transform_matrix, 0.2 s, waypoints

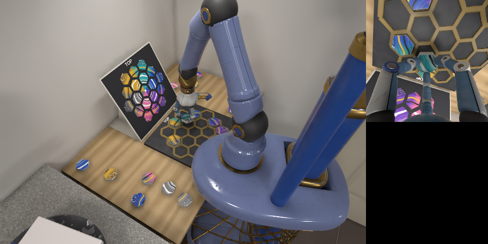R 293 -235 76, 0 1 -100, 42 91 1, 34, tips 0 -24 146, 22 12 147, -23 12 147. Base. Camera 168 542 892, 12 -66 -74, -99 -17 -1
matrix: -0.907 0.422 0.005 0.293 0.422 0.907 0.012 -0.235 0.001 0.013 -1.000 0.076; gripper: 0.034; thumb: 0.000 -0.024 0.146; index: 0.022 0.012 0.147; middle: -0.023 0.012 0.147
base: 0.000 0.000 0.000

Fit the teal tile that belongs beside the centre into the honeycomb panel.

matrix: -0.931 0.366 -0.004 0.288 0.366 0.931 0.010 -0.240 0.008 0.008 -1.000 0.068; gripper: 0.019; thumb: 0.000 -0.013 0.142; index: 0.007 0.004 0.140; middle: -0.008 0.004 0.140
